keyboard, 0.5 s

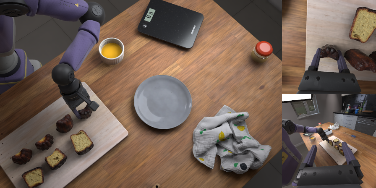R -538 773 313, 99 8 8, 8 -1 -100, 68. L -162 1056 390, 24 93 -27, -75 0 -66, 41. Camera 1097, 2 92 39, 100 -2 0

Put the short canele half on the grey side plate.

L> d1 r11 x1
